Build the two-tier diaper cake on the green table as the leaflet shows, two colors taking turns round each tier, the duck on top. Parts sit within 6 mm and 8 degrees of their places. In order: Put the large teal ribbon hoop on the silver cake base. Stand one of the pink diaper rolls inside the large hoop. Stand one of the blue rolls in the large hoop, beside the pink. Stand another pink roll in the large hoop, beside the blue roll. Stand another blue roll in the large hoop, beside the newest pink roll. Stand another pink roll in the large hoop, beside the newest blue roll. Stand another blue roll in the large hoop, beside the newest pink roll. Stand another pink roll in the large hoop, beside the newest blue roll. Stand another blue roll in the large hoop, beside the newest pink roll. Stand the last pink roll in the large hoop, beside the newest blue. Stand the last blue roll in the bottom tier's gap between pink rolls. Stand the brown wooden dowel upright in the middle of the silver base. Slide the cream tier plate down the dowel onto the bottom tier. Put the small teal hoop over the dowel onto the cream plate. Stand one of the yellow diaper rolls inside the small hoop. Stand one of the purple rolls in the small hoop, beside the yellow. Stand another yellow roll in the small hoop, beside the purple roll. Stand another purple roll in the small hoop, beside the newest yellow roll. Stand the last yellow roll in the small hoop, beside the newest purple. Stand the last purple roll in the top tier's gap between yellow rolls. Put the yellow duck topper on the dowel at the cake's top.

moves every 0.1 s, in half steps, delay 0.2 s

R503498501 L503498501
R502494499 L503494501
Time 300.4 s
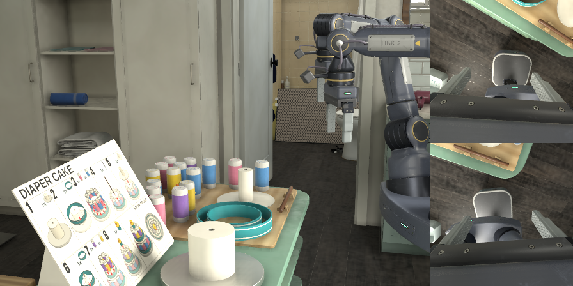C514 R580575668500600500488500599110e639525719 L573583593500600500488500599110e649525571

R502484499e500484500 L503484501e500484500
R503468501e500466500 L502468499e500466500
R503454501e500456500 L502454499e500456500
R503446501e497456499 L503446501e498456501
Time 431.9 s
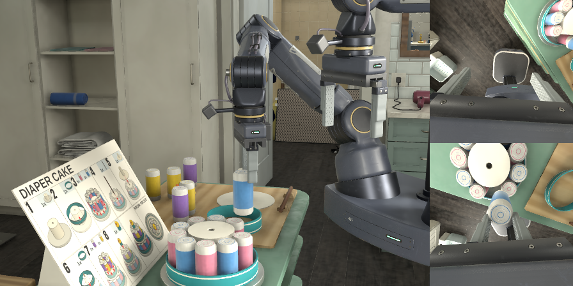C514 R516596541500600501483499599039e525522617 L557557490500600500450500586110e635498499

R503502497
hold
hold
hold
hold
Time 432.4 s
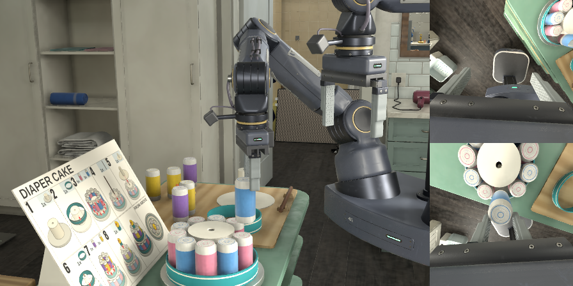C514 R516597539500600500483500599039e524523615 L557557490500600500450500586110e635498499

hold
R502500504
hold
R501498502
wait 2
R501516502
R501534502
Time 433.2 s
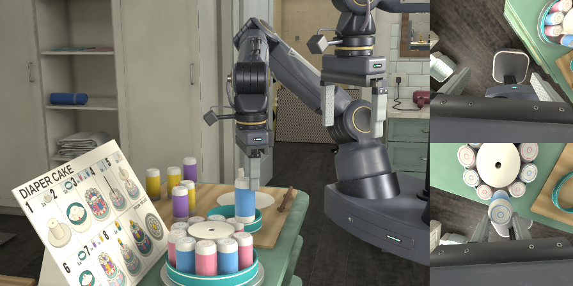C514 R516598539500600500483500599039e524523615 L557557490500600500450500586110e635498499

R501552502
R501560502e479528492
R501564502e477530492
R503562501e479528492
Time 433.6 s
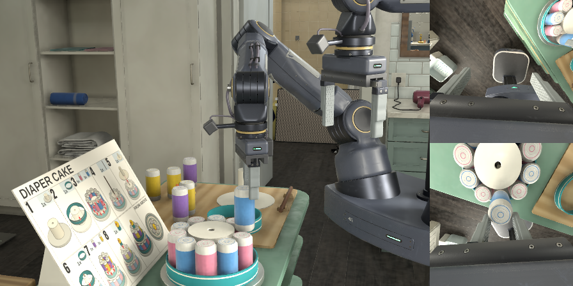C514 R516606539500600501483500599039e521527614 L557557490500600500450500586110e635498499

R503558501
R503550501
R503542501
R500530500
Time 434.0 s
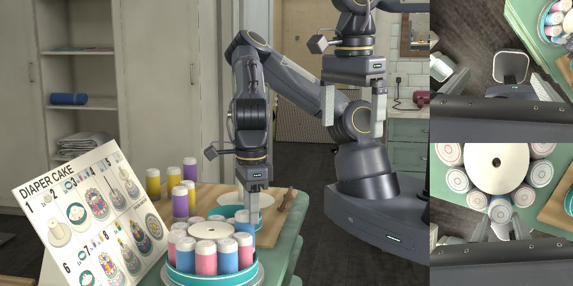C514 R516619539500600500483500599039e517532611 L557557490500600500450500586110e635498499

R500514500
hold
hold
hold
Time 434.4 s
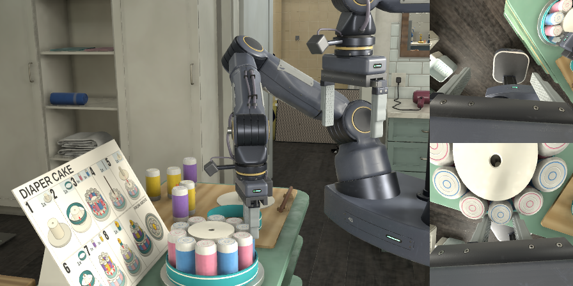C514 R516625539500600500483500599039e516534610 L557557490500600500450500586110e635498499

R503500501500500500510
R503500501500500500506
hold
hold
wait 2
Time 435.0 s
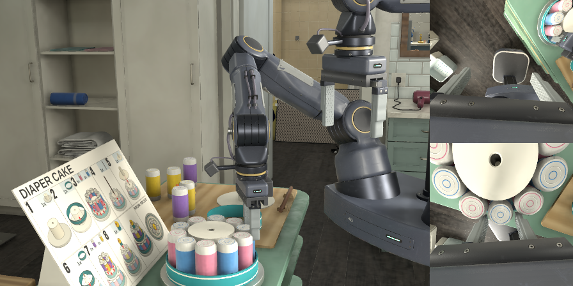C514 R516625539500600500483500599044e516534610 L557557490500600500450500586110e635498499

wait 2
R501476502
R502452504500500500486
R506444515500502500500e515476526
R511452532499506498500
